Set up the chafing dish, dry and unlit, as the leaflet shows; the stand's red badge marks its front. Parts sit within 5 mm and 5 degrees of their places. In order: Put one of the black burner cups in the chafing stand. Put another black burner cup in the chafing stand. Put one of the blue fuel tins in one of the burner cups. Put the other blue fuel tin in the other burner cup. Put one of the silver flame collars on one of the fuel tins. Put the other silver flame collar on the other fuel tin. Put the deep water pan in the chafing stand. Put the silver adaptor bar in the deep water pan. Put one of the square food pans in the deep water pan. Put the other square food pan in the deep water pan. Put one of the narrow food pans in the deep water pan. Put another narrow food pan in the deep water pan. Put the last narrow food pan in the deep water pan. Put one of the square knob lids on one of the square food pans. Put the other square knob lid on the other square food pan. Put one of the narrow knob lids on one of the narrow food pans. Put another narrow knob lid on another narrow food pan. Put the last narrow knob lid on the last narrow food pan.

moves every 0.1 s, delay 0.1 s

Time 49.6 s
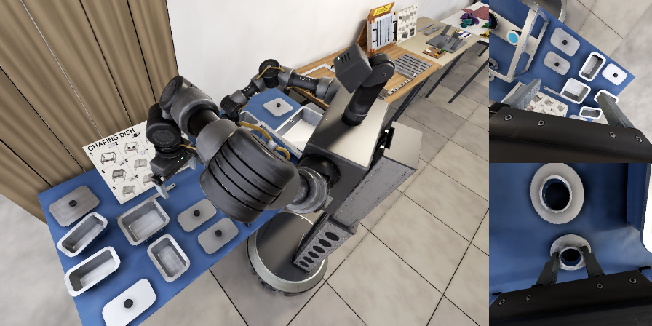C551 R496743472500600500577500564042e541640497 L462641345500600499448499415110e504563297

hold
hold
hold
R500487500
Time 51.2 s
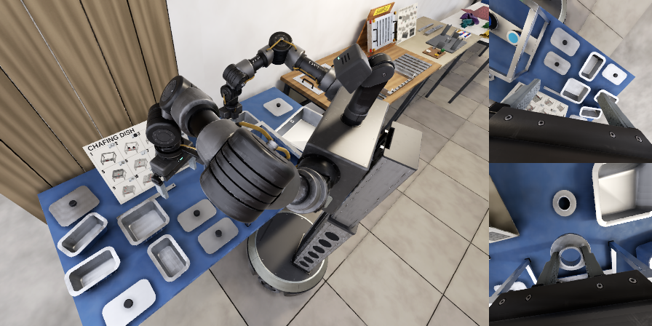C551 R496703472500600500577500564042e546612500 L462641345500600499448499415110e504563297

R508475493500492500500e506478499
R516464487500485500500
R525462480500478500500
R533472473500470500500
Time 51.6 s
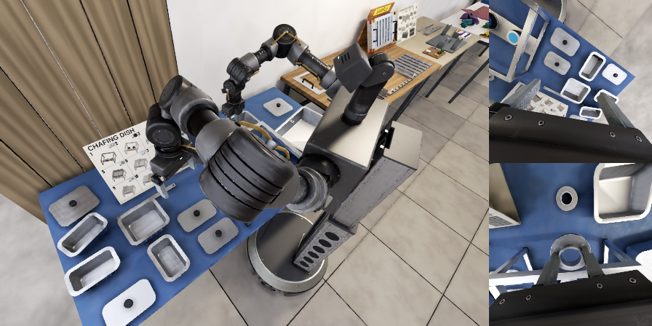C551 R500693468500600500567500574042e548605500 L462641345500600499448499415110e504563297

R538486468500464500500
R540496466500461499500
R540501465500462499500e500490493
R541511465500461499500e495496490
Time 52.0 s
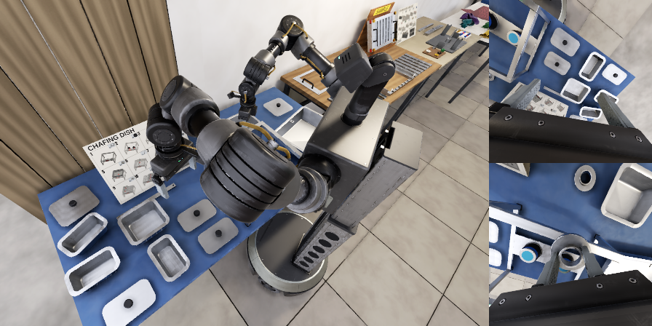C551 R516687455499600500522500598042e552597500 L462641345500600499448499415110e504563297

R541523465500461499500e487507487
R539538467499464499500e479522485
R534548470499468499500
R531552474500471500500
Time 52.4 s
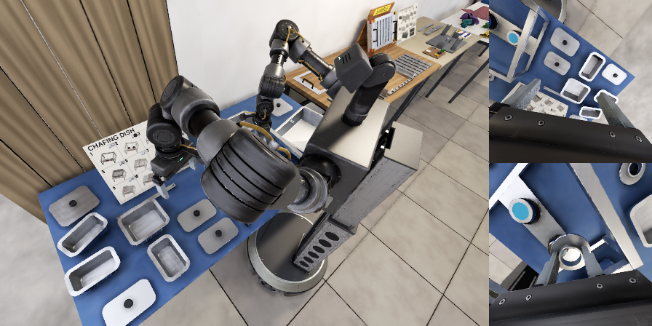C551 R532699441500600500470500595042e547599495 L462641345500600499448499415110e504563297

R528547477500474500500
R522536481500479500500
R515523487500486500500
R508512494499493500500
